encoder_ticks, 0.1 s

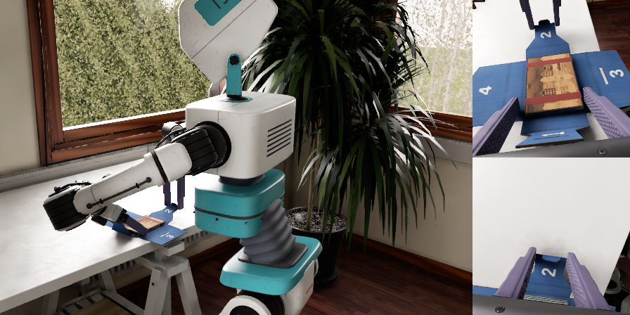R joints 68 50 -80 116 -106 90 -16, 396 -203 36, 0 -1 -100, -99 15 0, 50. L joints 61 39 -84 92 -69 48 -65, 428 -2 18, -11 -75 -66, -99 14 0, 104. Torso joints 296. Base. Camera -539 1219 695, 42 -86 -28, -89 -45 2
2818,2612,1138,3365,839,3073,1864,50,2738,2487,1089,3095,1261,2592,1308,104,296,0,0,2048

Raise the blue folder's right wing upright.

2872,2585,1144,3369,890,3106,1892,43,2738,2483,1079,3092,1248,2591,1315,104,294,0,0,2048
